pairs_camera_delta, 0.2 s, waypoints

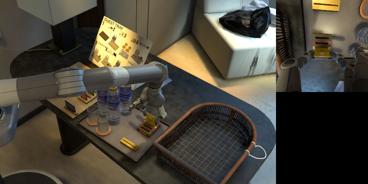R 64 117 1508, -5 73 68, -79 -45 42, 47, tips 0 -36 176, 30 108 170, 0 34 178, -30 108 169. Base. Camera 1934, 2 -75 -66

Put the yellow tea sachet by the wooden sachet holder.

position x=+0 y=+17 z=+15 rotation rx=+0.0 ry=+0.0 rz=-0.1 grip=-14 thumb thumb_x=+0 thumb_y=+5 thumb_z=-1 index index_x=+0 index_y=+0 index_z=+0 middle middle_x=+0 middle_y=-6 middle_z=-1 ring ring_x=+0 ring_y=+0 ring_z=-1 | base forward=+0 left=+0 turn_left=+0.1
